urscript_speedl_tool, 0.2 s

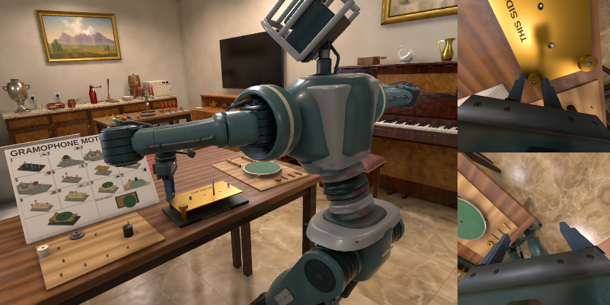R 391 297 1227, 0 100 0, 100 0 7, 101. L -224 402 919, 0 100 0, 0 0 -100, 34. Base. Camera 1272, -2 28 96, 100 6 0

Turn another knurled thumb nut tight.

speedl(in_tool([0.000, 0.000, 0.000, 0.00, 0.00, 0.00]), a=5) # right
rq_move(20) # right
speedl(in_tool([-0.004, 0.003, 0.000, 0.01, 0.00, -2.24]), a=5) # left
rq_move(177) # left
set_base([0.000, 0.000, 0.00])
